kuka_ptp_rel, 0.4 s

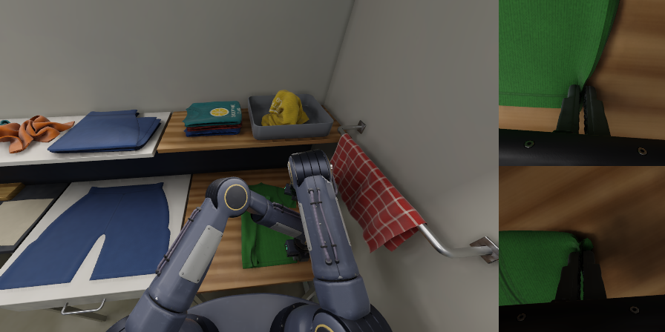R joints -13 67 -38 84 31 9 -8, 621 -297 777, 41 -17 -90, -38 -92 0, 3. L joints -37 84 28 79 -57 52 94, 315 -223 774, 0 0 -100, 0 -100 0, 5. Torso joints 535. Base. Head -5 43. Camera 55 -8 1553, 72 -6 -69, -8 -100 0

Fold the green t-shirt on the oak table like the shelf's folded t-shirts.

R: PTP_REL {A1 -0.61, A2 -0.48, A3 -0.43, A4 0.25, A5 -0.39, A6 0.56, A7 -0.20}
R: GRIP(0.5)
L: PTP_REL {A1 0.08, A2 -0.42, A3 -0.04, A4 0.48, A5 -0.07, A6 -0.24, A7 0.17}
L: GRIP(6.4)
